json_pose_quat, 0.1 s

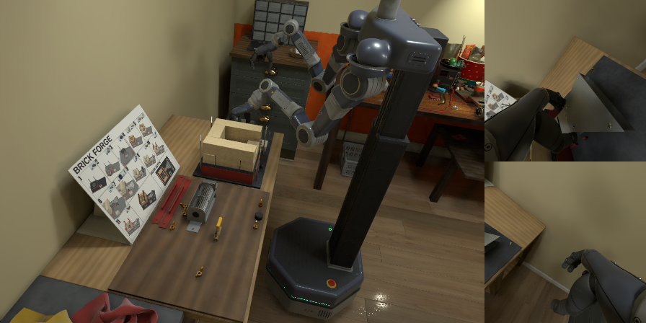R 460 -384 263, 0 0 -100, 100 0 0, 64, tips 15 7 125, 24 86 125, 6 86 125, -10 40 66, -21 39 59. L 497 -70 79, 0 26 -97, -100 0 0, 43, tips 16 -18 124, 24 -76 125, 6 -76 125, -10 -42 56, -22 -42 51. Base. Camera 277 1178 832, 12 -80 -59, -98 -20 8
{"right": {"position": [0.460, -0.384, 0.263], "rotation": [0.003, 0.708, 0.706, 0.000], "gripper": 0.064, "thumb": [0.015, 0.007, 0.125], "index": [0.024, 0.086, 0.125], "middle": [0.006, 0.086, 0.125], "ring": [-0.010, 0.040, 0.066], "little": [-0.021, 0.039, 0.059]}, "left": {"position": [0.497, -0.070, 0.079], "rotation": [0.093, -0.702, 0.700, 0.091], "gripper": 0.043, "thumb": [0.016, -0.018, 0.124], "index": [0.024, -0.076, 0.125], "middle": [0.006, -0.076, 0.125], "ring": [-0.010, -0.042, 0.056], "little": [-0.022, -0.042, 0.051]}, "base": [0.000, 0.000, 0.000]}

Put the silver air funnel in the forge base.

{"right": {"thumb": [0.015, 0.007, 0.124], "ring": [-0.010, 0.040, 0.065]}, "left": {"rotation": [0.095, -0.702, 0.699, 0.098], "gripper": 0.028, "thumb": [0.020, -0.064, 0.105], "index": [0.022, -0.051, 0.118], "middle": [0.005, -0.052, 0.116], "ring": [-0.011, -0.043, 0.056], "little": [-0.021, -0.041, 0.051]}}
